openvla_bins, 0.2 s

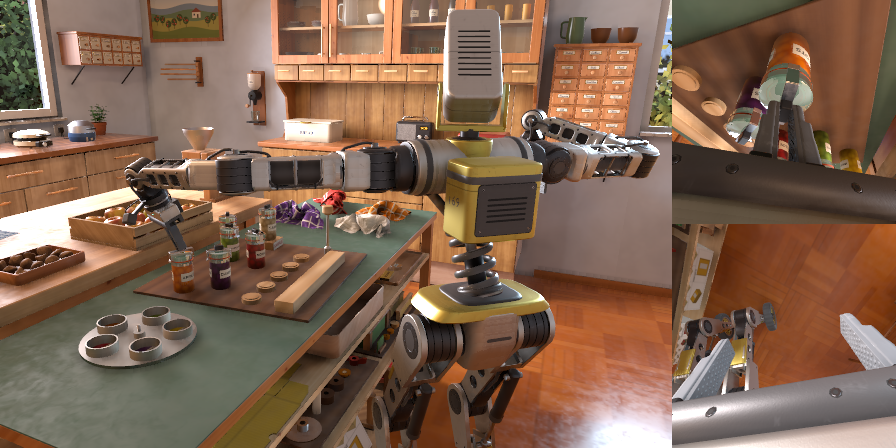R 574 -102 1548, -1 96 28, 96 -7 27, 110. L -402 52 1319, 28 83 49, -65 -21 73, 11. Base. Camera 555, 1 -96 -28

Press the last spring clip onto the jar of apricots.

128 128 128 128 128 128 255 128 134 130 128 128 128 1 128 128 128
